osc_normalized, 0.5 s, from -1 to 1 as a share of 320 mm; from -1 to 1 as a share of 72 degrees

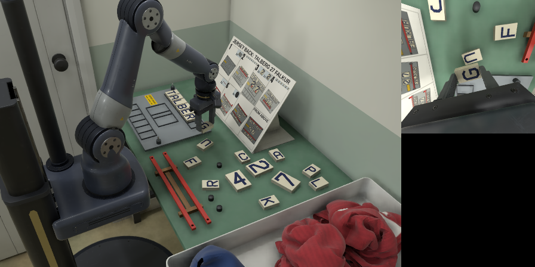R 455 101 86, 0 0 -100, -96 -29 0, 55. Base. Camera -82 -910 925, 36 70 -61, 89 -46 0

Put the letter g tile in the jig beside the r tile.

[0.027, 0.277, -0.064, -0.003, 0.001, -0.220, 0.18, 0.000, 0.000, 0.000]
